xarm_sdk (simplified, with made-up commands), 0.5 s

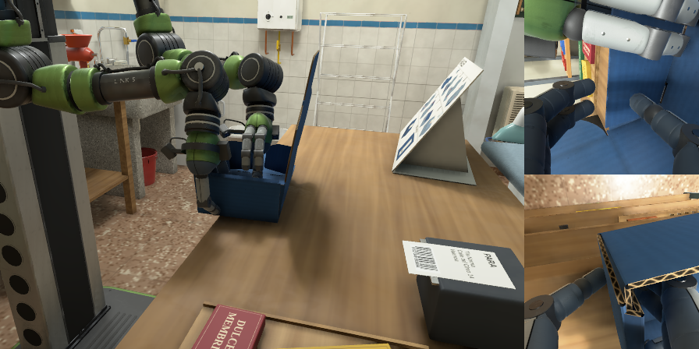R 476 -171 883, 11 19 -98, -2 98 19, 3, tips 0 -12 143, 12 8 145, -12 10 145. L 539 -147 948, 17 -89 -42, -2 42 -91, 33, tips 0 26 146, 12 -24 147, -12 -24 147. Base. Camera 715 -779 1206, -23 90 -37, 97 25 3
right.set_servo_cartesian([475.6, -171.0, 883.0, 169.2, 6.7, -179.9])
right.set_gripper_position(23)
right.move_thumb(0.0, -11.7, 142.9)
right.move_index(11.5, 8.0, 145.1)
right.move_middle(-11.5, 9.6, 144.6)
left.set_servo_cartesian([539.4, -146.5, 947.8, -114.6, 2.8, -170.6])
left.set_gripper_position(223)
left.move_thumb(0.0, 26.3, 145.6)
left.move_index(11.5, -23.8, 146.6)
left.move_middle(-11.5, -23.9, 146.6)
base.move(0.0, 0.0, 0.0)

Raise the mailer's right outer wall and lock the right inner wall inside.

right.set_servo_cartesian([475.9, -171.2, 883.0, 169.0, 6.7, -179.9])
right.set_gripper_position(0)
right.move_thumb(0.0, 1.9, 137.3)
right.move_index(11.5, -7.7, 137.0)
right.move_middle(-11.5, -10.2, 132.8)
left.set_servo_cartesian([538.9, -155.1, 939.6, -113.7, 3.1, -171.5])
left.set_gripper_position(221)
left.move_thumb(0.0, 25.3, 145.5)
left.move_index(11.5, -23.6, 146.5)
left.move_middle(-11.5, -23.5, 146.5)
base.move(0.0, -0.1, 0.0)
